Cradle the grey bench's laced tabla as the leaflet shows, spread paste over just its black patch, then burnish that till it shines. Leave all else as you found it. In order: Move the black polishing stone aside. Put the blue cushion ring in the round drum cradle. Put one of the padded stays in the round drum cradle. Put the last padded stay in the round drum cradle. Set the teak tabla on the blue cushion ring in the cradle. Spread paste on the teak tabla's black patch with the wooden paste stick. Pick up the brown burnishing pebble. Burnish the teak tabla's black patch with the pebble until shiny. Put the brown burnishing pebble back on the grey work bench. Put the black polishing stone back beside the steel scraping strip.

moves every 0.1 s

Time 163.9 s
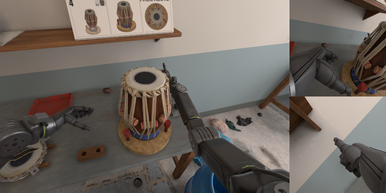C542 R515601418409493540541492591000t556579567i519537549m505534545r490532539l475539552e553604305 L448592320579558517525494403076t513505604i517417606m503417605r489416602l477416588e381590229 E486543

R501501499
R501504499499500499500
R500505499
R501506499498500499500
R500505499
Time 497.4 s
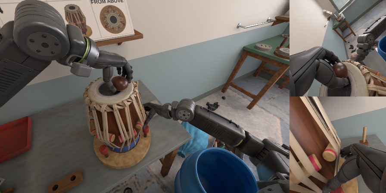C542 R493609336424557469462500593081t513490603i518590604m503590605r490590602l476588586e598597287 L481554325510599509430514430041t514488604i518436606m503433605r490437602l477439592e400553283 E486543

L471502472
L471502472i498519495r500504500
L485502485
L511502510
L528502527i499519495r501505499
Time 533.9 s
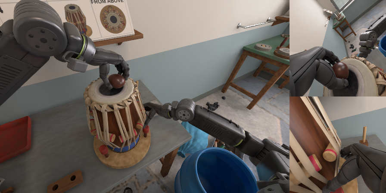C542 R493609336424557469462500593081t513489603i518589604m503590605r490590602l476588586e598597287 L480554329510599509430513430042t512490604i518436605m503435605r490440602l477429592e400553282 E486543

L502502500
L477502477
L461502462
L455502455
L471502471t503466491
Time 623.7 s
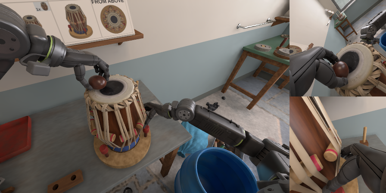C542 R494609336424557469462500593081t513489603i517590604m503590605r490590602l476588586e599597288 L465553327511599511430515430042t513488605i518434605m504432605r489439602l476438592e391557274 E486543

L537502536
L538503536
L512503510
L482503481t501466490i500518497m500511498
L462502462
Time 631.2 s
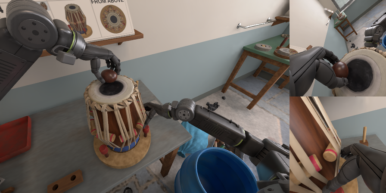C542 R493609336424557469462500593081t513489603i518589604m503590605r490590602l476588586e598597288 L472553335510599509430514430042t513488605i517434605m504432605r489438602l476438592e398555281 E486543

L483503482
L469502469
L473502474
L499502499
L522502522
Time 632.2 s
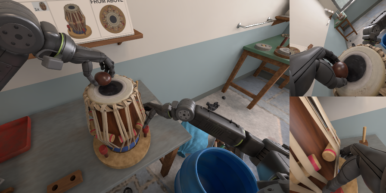C542 R493609336424557469462500593081t513489603i518589604m503590605r490590602l476588586e598597287 L465553329510599510430515430042t511487604i517433605m504432605r489437603l476438592e394556277 E486543

L497502497
L521502521
L532503531
L517503516
L492503491
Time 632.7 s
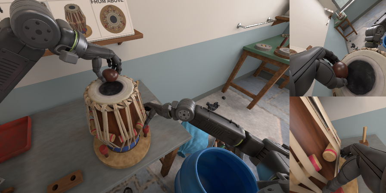C542 R493609336424557469462500593081t513489603i518589604m503590605r490590602l476588586e598597288 L472553335510599509430514430042t511487604i517434605m504432605r489438603l476438592e399555281 E486543

L472502471t503467490r501505499
L467502468
L488503489
L514502514
L528503526
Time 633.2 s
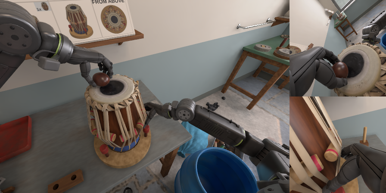C542 R494609336424557469462500593081t513489603i517590604m503590605r490590602l476588586e599597288 L467553331510599510430515430042t511488604i517434605m504432605r489438602l476438592e394556277 E486543

L524503523
L501503500
L480503480t504467490
L476502476
L486502487
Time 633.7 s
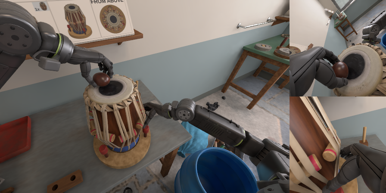C542 R494609336424557469462500593081t513489603i518589604m503590605r490590602l476588586e598597288 L465553329510599511430515430042t513487604i517433605m504432605r489438602l476438592e393556277 E486543

L509502509
L524502524
L519503518
L502503501
L481503480
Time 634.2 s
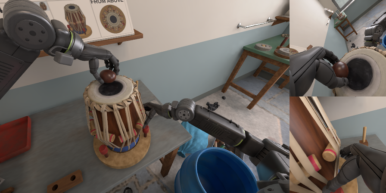C542 R493609336424557469462500593081t513489603i518589604m503590605r490590602l476588586e598597287 L469553333510599510430514430042t514487604i517433605m504432605r489439602l476438592e397555280 E486543

L471503471
L484502484
L506502506t500467490
L524503524
L528503527
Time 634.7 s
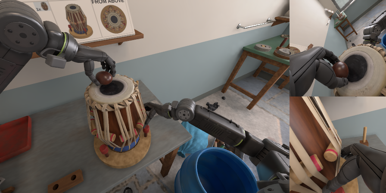C542 R494609336424557469462500593081t513489603i518590604m503590605r490590602l476588586e598597288 L469553333510599510430514430042t513488604i517434605m504433605r489439602l476438592e395556279 E486543

L509503508
L487502486
L476502476
L479502479
L498502498
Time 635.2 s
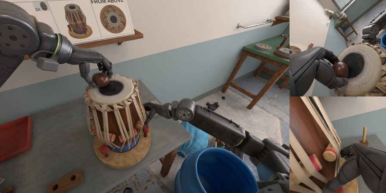C542 R494609336424557469462500593081t513489603i518589604m503590605r490590602l476588586e598597288 L465553329510599511430515430042t513487604i517433605m504432605r489438602l476438592e393556276 E486543

L516502516
L517503517
L509503508
hold
hold
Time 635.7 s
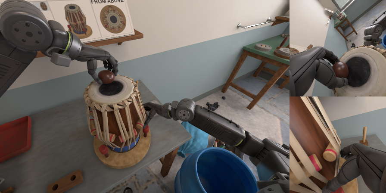C542 R494609336424557469462500593081t513489603i518589604m503590605r490590602l476588586e598597288 L469553333510599510430514430042t513487604i517434605m504432605r489438602l476438592e396556280 E486543

hold
L497503497
L487502487
L478502478499500501500
L485502485
L501502502
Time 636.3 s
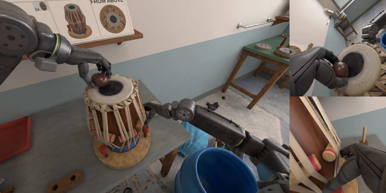C542 R493609336424557469462500593081t513489603i518589604m503590605r490590602l476588586e598597287 L465553329510599510430514430042t512487604i517434605m504432605r489438602l476438592e392556275 E486543

L520502519
L526503526
L512503510
L490502489
L477502477
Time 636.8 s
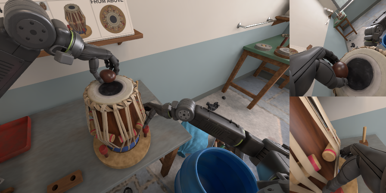C542 R493609336424557469462500593081t513489603i518589604m503590605r490590602l476588586e598597287 L469553333509599509430513430042t512487604i517433605m504432605r489438602l476438592e396555279 E486543

L477502478
L495502495
L512502512
L519502518
L513503512
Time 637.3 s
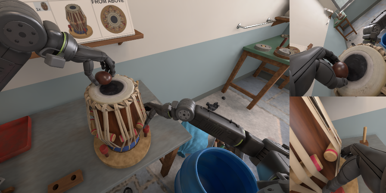C542 R494609336424557469462500593081t513489603i518589604m503590605r490590602l476588586e598597288 L468553332509599509430513430042t512488604i517434605m504432605r489438602l476438592e396555279 E486543

L497503496
L483502483
hold
L494502494
L510502509
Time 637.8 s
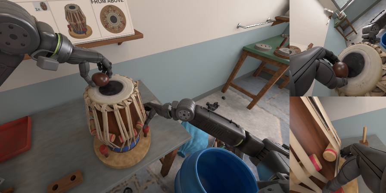C542 R494609336424557469462500593081t513489603i518589604m503590605r490590602l476588586e598597288 L465553330510599510430514430042t512488604i517434605m504432605r489438602l476438592e393556276 E486543

L518502518
L512503511
L498503498
L483502483
L478502478
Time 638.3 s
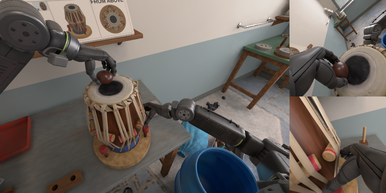C542 R493609336424557469462500593081t513489603i518589604m503590605r490590602l476588586e598597287 L467553332509599510430514430042t512487604i517434605m504432605r489438602l476438592e394555278 E486543

L490502490
L507502507
L519503518
L519503518
L504503503
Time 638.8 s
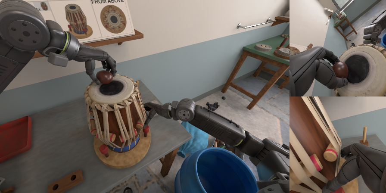C542 R494609336424557469462500593081t513489603i518589604m503590605r490590602l476588586e598597288 L468553333509599509430513430042t512488604i517434605m504432605r489438602l476438592e396555280 E486543

L488502488
L483502483
hold
L502502502
L514502514
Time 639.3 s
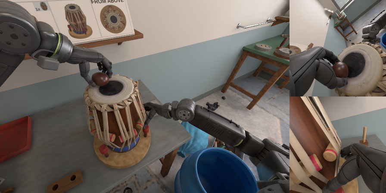C542 R494609336424557469462500593081t513489603i518589604m503590605r490590602l476588586e598597288 L465553330510599510430514430042t512488604i517434605m504432605r489438602l476438592e394556277 E486543

hold
L505503504
L490503490
L481502481
L488502488
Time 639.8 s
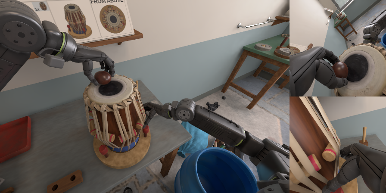C542 R493609336424557469462500593081t513489603i518589604m503590605r490590602l476588586e598597287 L466553331509599510430514430042t512488604i517434605m504432605r489438602l476438592e393556277 E486543

L501502501
L516502515
L521503520
L509503509
L492502492
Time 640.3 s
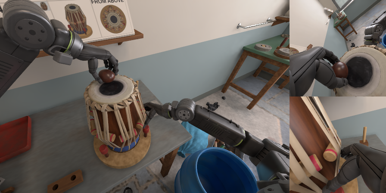C542 R494609336424557469462500593081t513489603i518589604m503590605r490590602l476588586e598597288 L469553334509599509430513430042t512488604i517434605m504432605r489438602l476438592e397555280 E486543

L481502481
L481502481
L495502495
L509502509
L513502513
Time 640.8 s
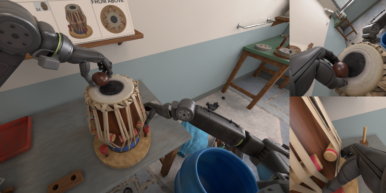C542 R494609336424557469462500593081t513489603i518589604m503590605r490590602l476588586e599597288 L466553331510599510430514430042t512488604i517434605m504432605r489438602l476438592e394556277 E486543

L510503509i500519496m500511498r500504499
hold
hold
hold
L499502498
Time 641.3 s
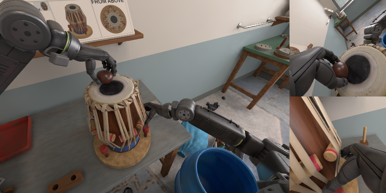C542 R494609336424557469462500593081t513489603i518589604m503590605r490590602l476588586e598597288 L468553333509599510430513430042t512488604i518434605m504432605r489439602l476438592e396555279 E486543

L489502487
L481502478500501499500
L490502487
L508502506
L524502522
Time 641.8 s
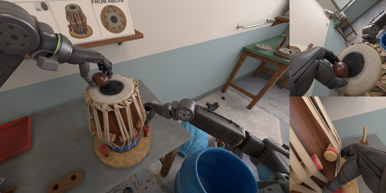C542 R494609336424557469462500593081t513489603i517590604m503590605r490590602l476588586e599597288 L466553331511599510429515431042t512488604i518434605m504432605r489438602l476438592e394556277 E486543

L528502526
L508502506
L484502482
L472502471
L477502476
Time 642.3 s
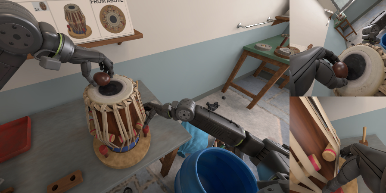C542 R494609336424557469462500593081t513489603i518589604m503590605r490590602l476588586e598597288 L465553329510599510429515431042t512487604i518434605m504432605r489438602l476438592e394556277 E486543

L500502499
L521502519
L523502521
L512503509
L488502486
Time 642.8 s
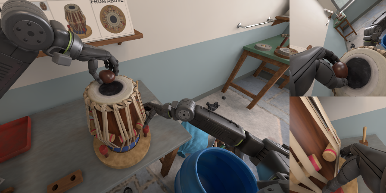C542 R493609336424557469462500593081t513489603i518589604m503590605r490590602l476588586e598597287 L469553333510599510429514431042t512487604i518434605m504432605r489438602l476438592e397556280 E486543

L473502471
L480502478
L499502497t504467490r501504499
L522502520
L532502530
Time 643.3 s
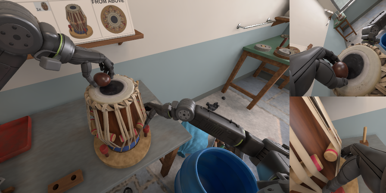C542 R494609336424557469462500593081t513489603i518590604m503590605r490590602l476588586e599597288 L468553331511599510429514431042t513488604i518434605m504432605r489438602l476438592e394556277 E486543

L516503514
L491502488
L471502470
L468502468
L490502490
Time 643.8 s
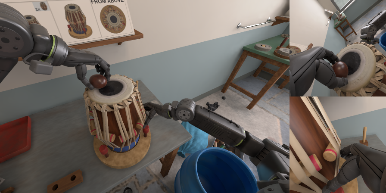C542 R494609336424557469462500593081t513489603i518589604m503590605r490590602l476588586e598597288 L463553326511599510430515431042t513487604i518434605m504432605r489438602l476438592e392557275 E486543

L516502514
L528502525499500501500
L523502520
L499502497t501467490r501503500
L478502477
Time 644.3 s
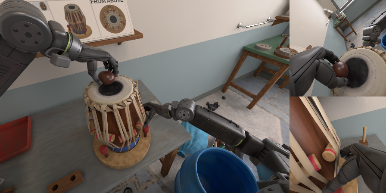C542 R493609336424557469462500593081t513489603i518589604m503590605r490590602l476588586e598597287 L468553331510599510429514431042t513487604i518434605m504432605r489438602l476438592e396555279 E486543

L476502475
L488502487
L511502510
L527502525
L520502518
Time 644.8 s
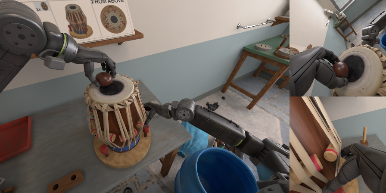C542 R494609336424557469462500593081t513489603i518589604m503590605r490590602l476588586e598597288 L469553332510599510429514431042t513488604i518434605m504432605r489438602l476438592e395556278 E486543

L501503499
L477503476
L467502466
L483502483
L509502508
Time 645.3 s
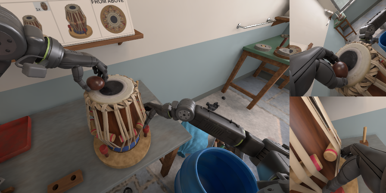C542 R494609336424557469462500593081t513489603i518589604m503590605r490590602l476588586e598597288 L463553325510599511430515431042t513487604i518434605m504432605r489438602l476438592e390557273 E486543

L529502527
L532502529
L509503507
L484503482
L472502471
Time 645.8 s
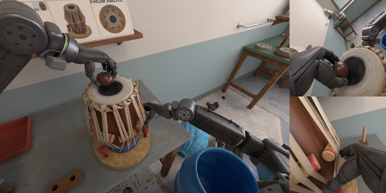C542 R493609336424557469462500593081t513489603i518589604m503590605r490590602l476588586e598597287 L467553329510599510429514431042t513487604i518434605m504432605r489438602l476438592e394556278 E486543

L477502476
L500502500
L521502520
hold
L511502508
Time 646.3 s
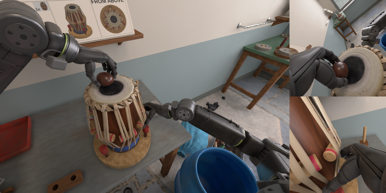C542 R493609336424557469462500593081t513489603i518589604m503590605r490590602l476588586e598597287 L469553330510599509429514431042t513488604i518434605m504432605r489438602l476438592e395556278 E486543

L500502498
hold
hold
hold
L499501498e498496498
L499500498t501475494i498515497m501509498e495493496
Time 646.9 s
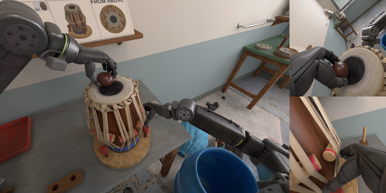C542 R494609336424557469462500593081t513489603i518589604m503590605r490590602l476588586e598597287 L469554330510599510429514431042t513487604i518434605m504432605r489438602l476438592e395556278 E486543

Lt500491499i499505500m500503500r500501500
L499500498t500501500i500499500m500499500r500499500l500499500
Lt500501500i501499500m500499500r500498500l500498500
Lt500502500i501499500m500498500r500498500l500497500
Lt500502500i500498500m500498500r500498500l500497500
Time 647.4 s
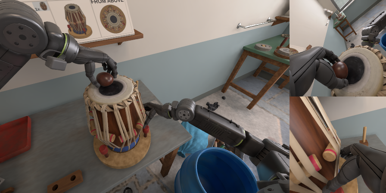C542 R494609336424557469462500593081t513489603i518589604m503590605r490590602l476588586e598597287 L469553330510599510429514431046t513490604i518432605m504430605r489436602l476437592e394554277 E486543

Lt500506500i500495500m500495500r500493500l500493500
Lt500507500i499493500m500494500r500491500l501491500
Lt500504500i499496500m500496500
Lt500501500i499500500m499500500
Lt500499500m500503500l500499500
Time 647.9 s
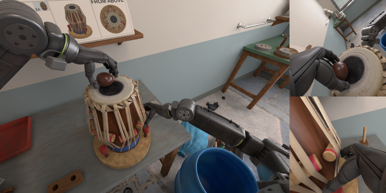C542 R494609336424557469462500593081t513489603i518589604m503590605r490590602l476588586e598597287 L469554330510599510429514431057t512496604i518426606m503425605r489427602l477426592e394554277 E486543

Lr501500500l500498500
hold
hold
L500498500
L499497501500499500500e499495500
L499497500e498494498
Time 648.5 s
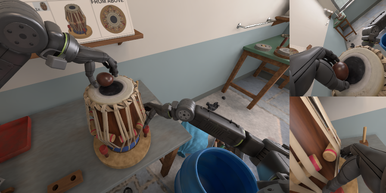C542 R494609336424557469462500593081t513489603i518589604m503590605r490590602l476588586e598598287 L469553330510599509430514430055t512495604i517427606m504427605r490427602l477426592e394553277 E486543

hold
hold
L500499499
Lt500497500i500502500m500503500r500502500l500501500
Lt500495500i500504500m500505500r500505500l500504500
Lm500505500l499503500
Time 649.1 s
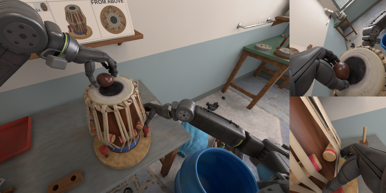C542 R494610336424557469462500593081t513489603i518589604m503590605r490590602l476588586e598598287 L468553330510599509430514430049t512492604i517430606m504430605r490430602l478430593e394552277 E486543

Lt500495500i500504500m500505500r500505500l499501499
Lt500495500i500504500m500505500r500505500l499498498
Lt500501500i500505500m500501500r500505500
Lt500501500i500502500r500505500l499493498
Lt501488499i500505499m500504499l500497499
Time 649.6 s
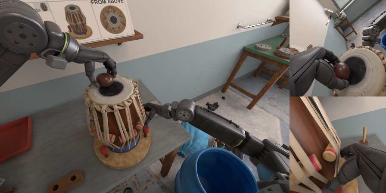C542 R494610336424557469462500593081t513489603i518589604m503590605r490590602l476588586e598598287 L468553330510599510430514430047t512492605i517433606m503432606r490437602l477427592e394552277 E486543

Lt502474495i500511498m500507498l500501500
Lt503465491i500516497m500510498l500502501
Ll500502500
Lt502467490i499519496m500513497r500503500l500501500
Lr500506499l501500500
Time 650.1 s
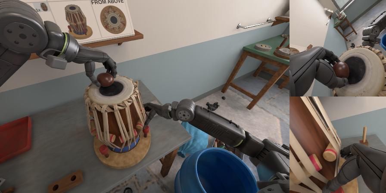C542 R494610336424557469462500593081t513489603i518589604m503590605r490590602l476588586e598598287 L468553330510599510430514430042t513487604i518433605m503433605r490438603l477430592e394552277 E486543

Ll500501500
Lm501513497l500501500
Ll499500500
Ll500499500
L500501499501500500500
L500502499
hold
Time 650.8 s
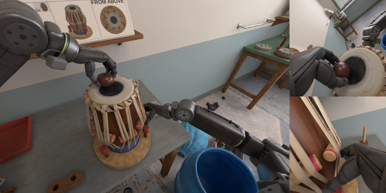C542 R494610336424557469462500593081t513489603i518589604m503590605r490590602l476588586e598598287 L469553330510599510430514430042t513488604i517433605m503433605r489439602l477429592e393553277 E486543

L497502497
L484502484
L474502473
L482502482t500468490
L502502502
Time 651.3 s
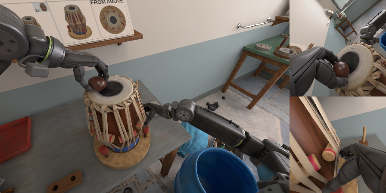C542 R494610336424557469462500593081t513489603i518589604m503590605r490590602l476588586e598598287 L463553325510599511430515430042t513487604i517433605m503433605r489439602l477429592e388554271 E486543

L525502524
L534503532
L515503512
L488503486
L470502469
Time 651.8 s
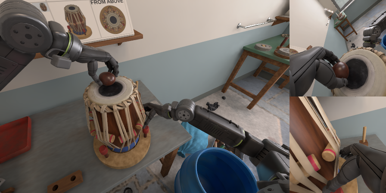C542 R493610336424557469462500593081t513489603i518589604m503590605r490590602l476588586e598598287 L469553330510599510430514430042t512488604i517434605m503433605r489439602l477429592e393553277 E486543

L470502470
L493502493
L517502517
L526502524
L519503516
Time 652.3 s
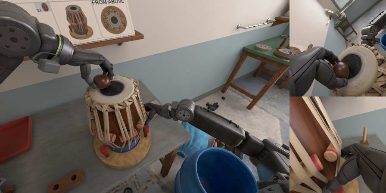C542 R494610336424557469462500593081t513489603i518590604m503590605r490590602l476588586e598598288 L468553329510599510430514430042t512488604i517434605m503433605r489439602l477429592e393554276 E486543

L496503493
L477503476
hold
L492502491
L515502514
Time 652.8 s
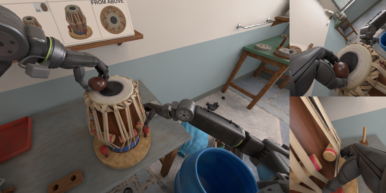C542 R494610336424557469462500593081t513489603i518589604m503590605r490590602l476588586e598598288 L464553325510599511430515430042t512488604i517434605m503433605r489439602l477429592e389555272 E486543

L528502527
L518503517
L497503495
L475503473
L466502465
